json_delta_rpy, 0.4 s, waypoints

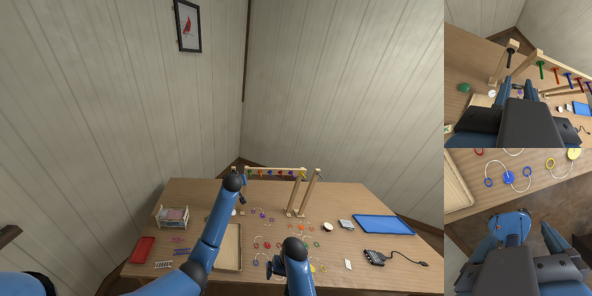R 428 -171 981, 0 0 -100, 0 -100 0, 94. L 730 51 1213, 80 -6 -60, 14 -94 29, 29. Camera 119 19 1753, 85 17 -50, 20 -98 0

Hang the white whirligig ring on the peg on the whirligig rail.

{"right": {"position": {"x": -0.2, "y": -0.4, "z": 0.0}}, "left": {"position": {"x": 28.2, "y": -153.4, "z": 1.1}, "grip": 0.00}}
